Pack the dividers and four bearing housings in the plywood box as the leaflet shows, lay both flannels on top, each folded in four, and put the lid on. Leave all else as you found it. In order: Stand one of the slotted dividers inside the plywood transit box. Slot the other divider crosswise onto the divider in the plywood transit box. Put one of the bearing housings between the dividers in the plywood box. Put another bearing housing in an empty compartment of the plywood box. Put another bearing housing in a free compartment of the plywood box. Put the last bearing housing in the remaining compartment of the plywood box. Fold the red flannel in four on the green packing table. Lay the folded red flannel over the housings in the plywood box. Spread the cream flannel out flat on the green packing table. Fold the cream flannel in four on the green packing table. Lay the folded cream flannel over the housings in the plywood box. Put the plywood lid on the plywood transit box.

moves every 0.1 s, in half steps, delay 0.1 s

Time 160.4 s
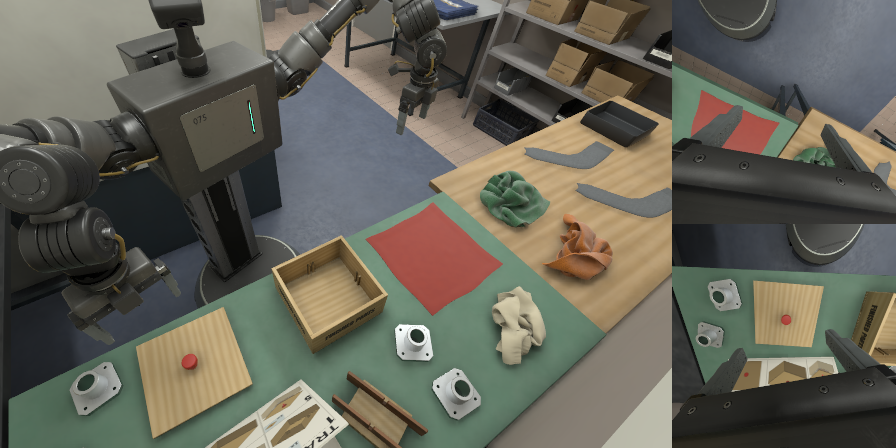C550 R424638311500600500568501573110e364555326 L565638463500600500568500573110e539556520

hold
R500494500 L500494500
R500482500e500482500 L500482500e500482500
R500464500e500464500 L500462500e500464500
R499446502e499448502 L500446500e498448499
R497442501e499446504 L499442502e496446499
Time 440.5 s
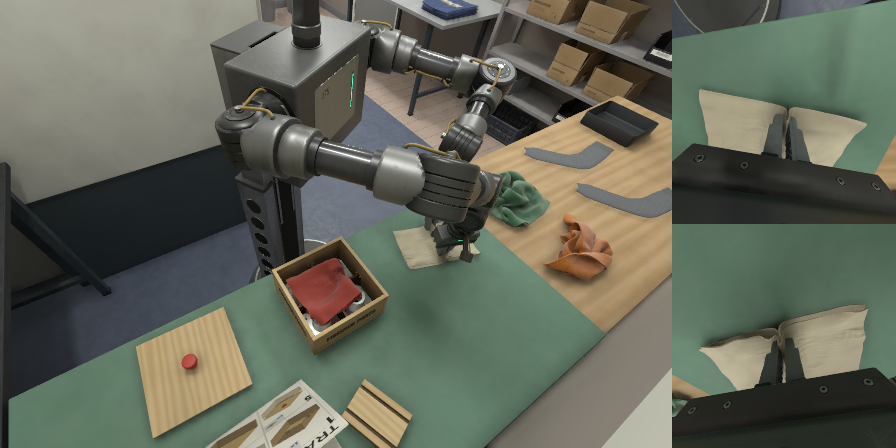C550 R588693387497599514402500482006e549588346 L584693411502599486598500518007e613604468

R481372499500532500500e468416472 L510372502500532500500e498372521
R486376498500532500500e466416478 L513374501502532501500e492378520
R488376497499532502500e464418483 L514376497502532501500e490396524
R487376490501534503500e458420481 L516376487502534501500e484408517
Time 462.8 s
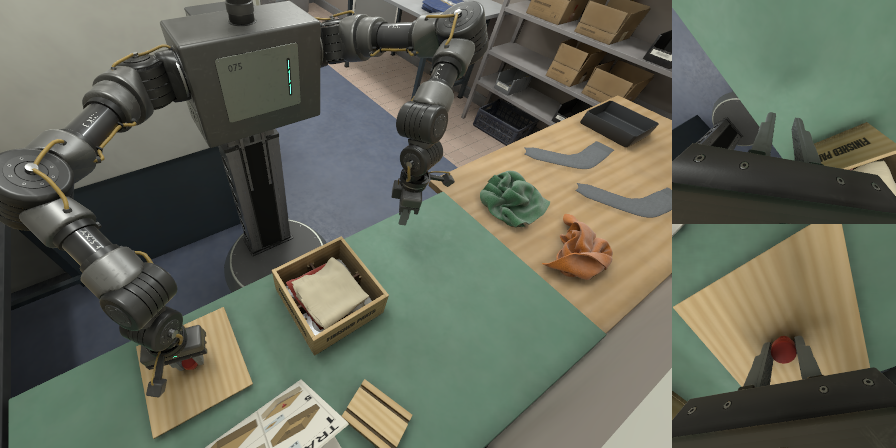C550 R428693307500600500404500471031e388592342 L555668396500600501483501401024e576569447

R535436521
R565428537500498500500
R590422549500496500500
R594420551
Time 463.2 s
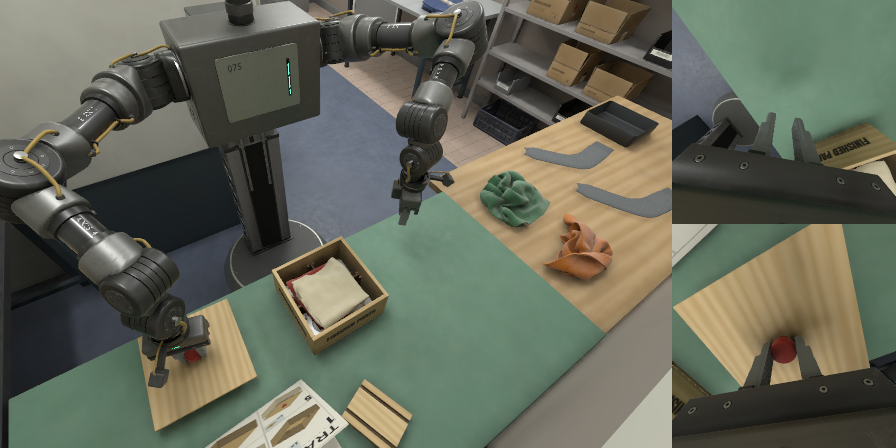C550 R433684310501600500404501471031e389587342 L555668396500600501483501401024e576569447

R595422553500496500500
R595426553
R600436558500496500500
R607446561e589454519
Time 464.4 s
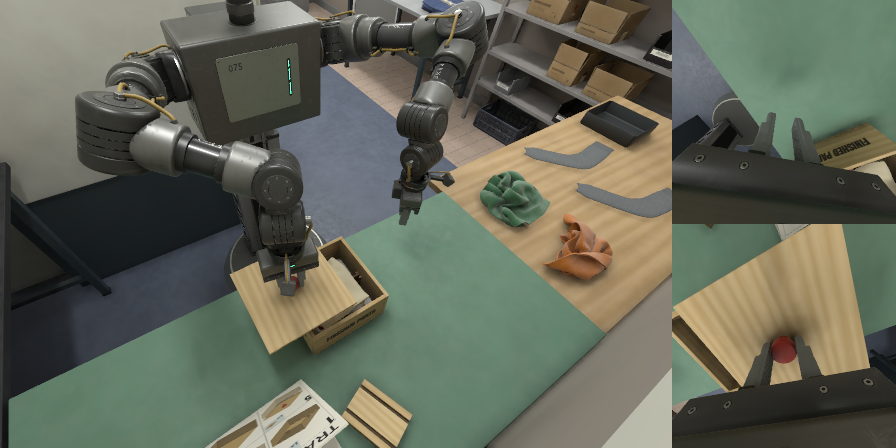C550 R486659339500600500406500466031e429571352 L555668396500600501483501401024e576569447

hold
R498498499
hold
hold
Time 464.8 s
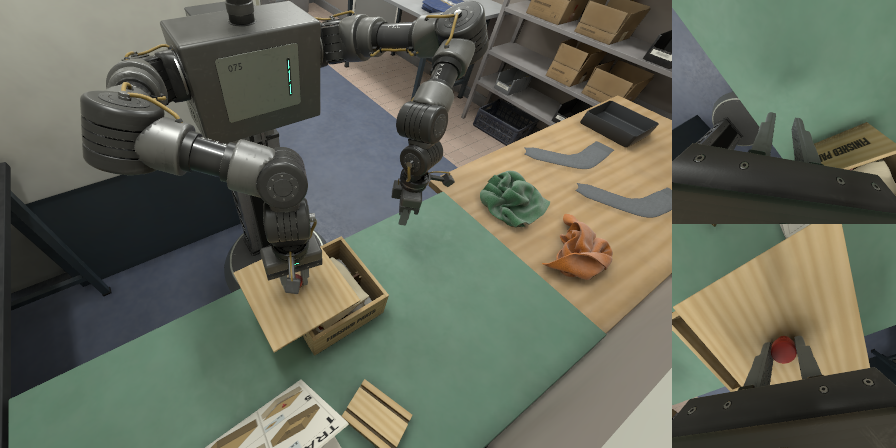C550 R486659339500600500406500466031e429571352 L555668396500600501483501401024e576569447

hold
R516498509
R536500517497500501500
R566502529493500501500
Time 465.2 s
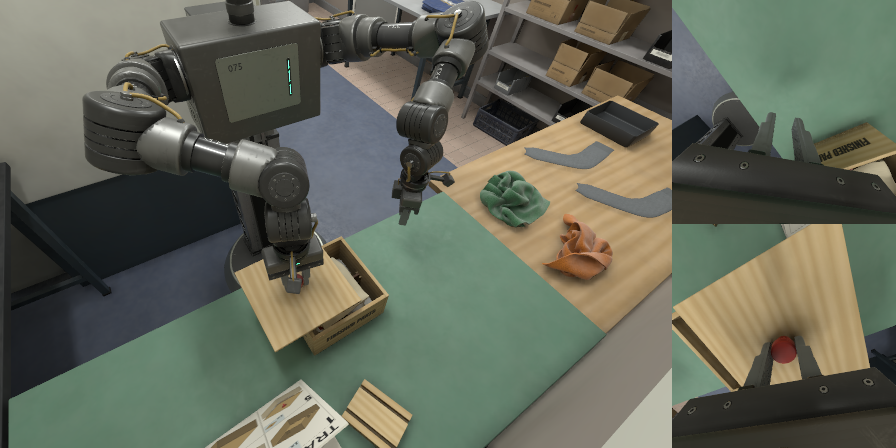C550 R488659340500600500406500466031e430571352 L555668396500600501483501401024e576569447

R583504536490500503500
R582510537
R565516531494500500500
R536526517
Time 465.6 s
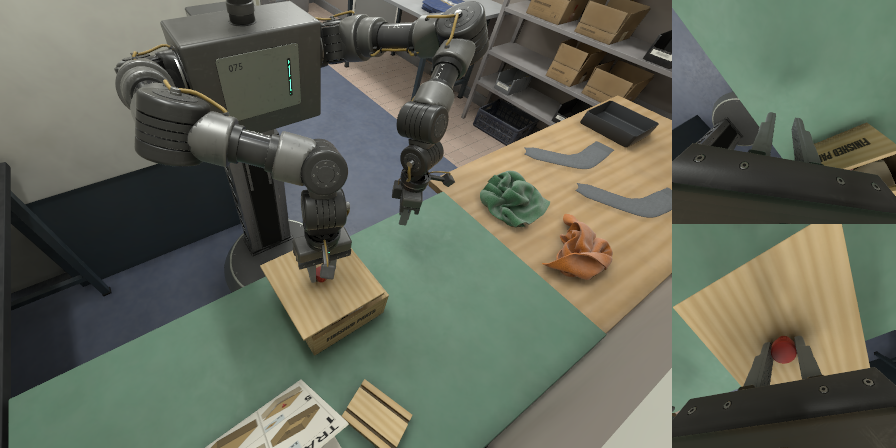C550 R503662347499600495406497466031e446574360 L555668397499600501483500401024e576569447

R513530505498500499500
R500526500
R499520502
R500512504
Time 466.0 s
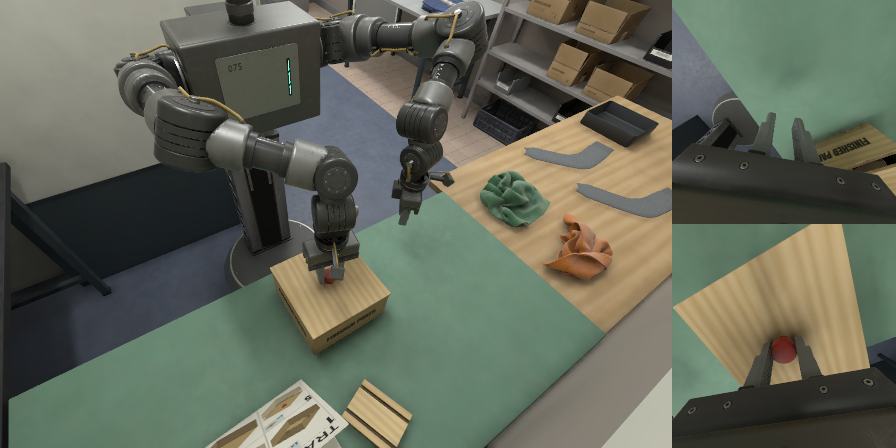C550 R505667347499600495406497466031e449578360 L555668396500600501483501401024e576569447

R501508509
R502502512
R503500514
R502502512503500499500
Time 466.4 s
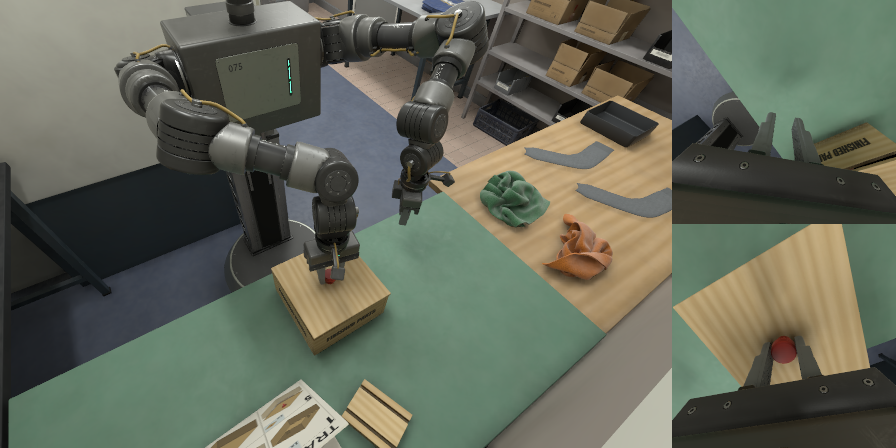C550 R505668349499600494406497466031e449579360 L555668396500600501483500401024e576569447

R501508509505500498500
R500512504510500497500
R501512503510500497500
R504508501
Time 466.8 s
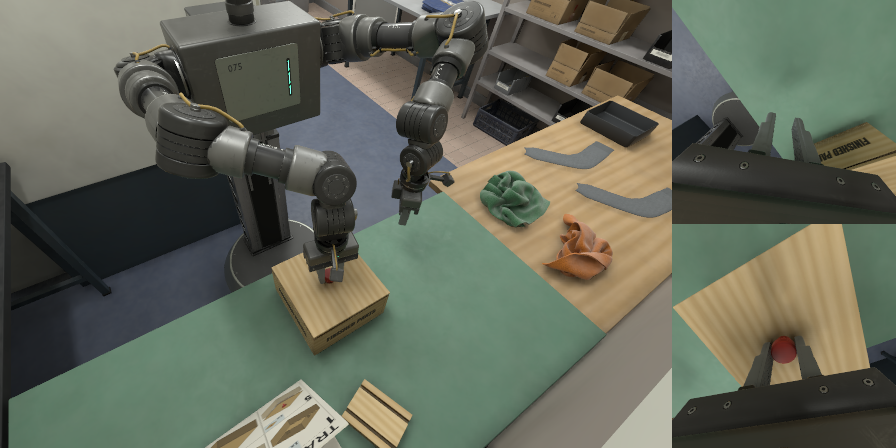C550 R505670350500600499406500466031e448581359 L555668396500600501483501401024e576569446

R504502501
hold
hold
R503500503
R503504503
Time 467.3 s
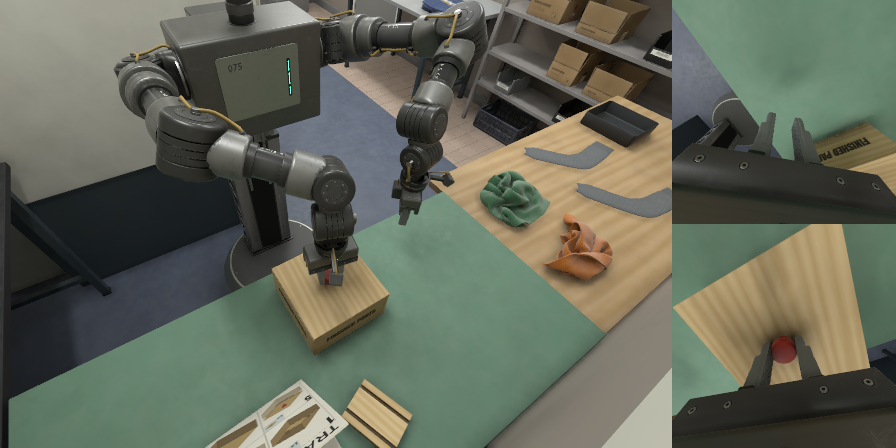C550 R505671349500600500406500466031e448581359 L555668396500600501483501401024e576569447

R503506503
hold
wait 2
R502500501500500500529
hold
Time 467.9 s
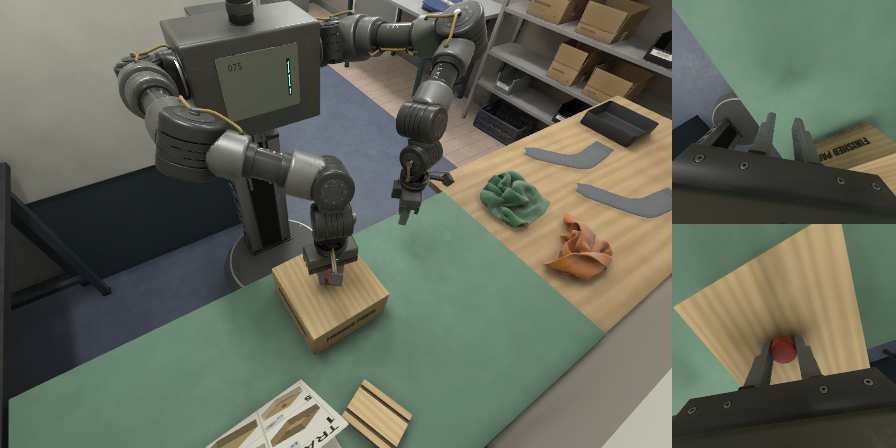C550 R505671349501600500406500466031e448581359 L555668397500600501483500401024e576569447

hold
hold
hold
R498500499
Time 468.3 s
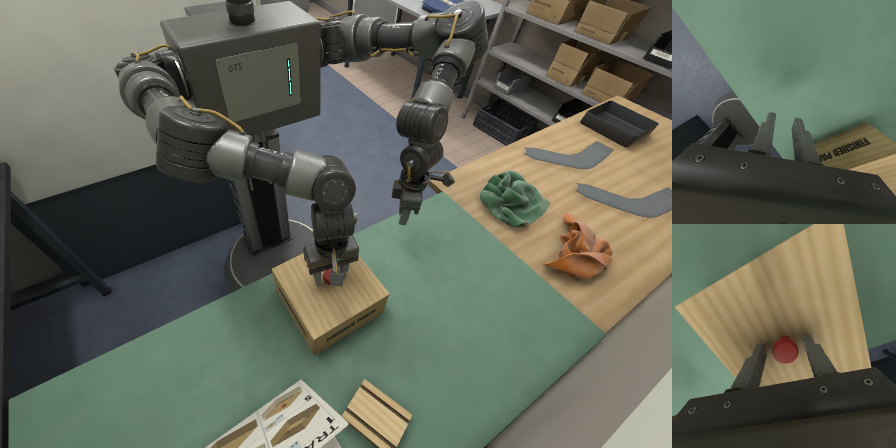C550 R506671349501600500406500466060e448581359 L555668397500600501483500401024e576569447

R498492499
R499474502
R499444508502498501500
R494414515e488426513
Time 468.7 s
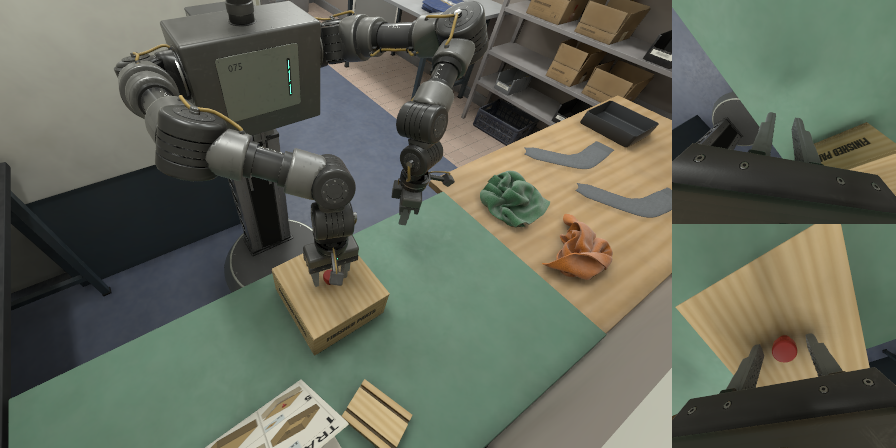C550 R506668349501600500406500466060e448578359 L555668396500600501483501401024e576569447

R487398523e481412514
R480398529e474406517
R482420529e477428514
R485442522e482448512
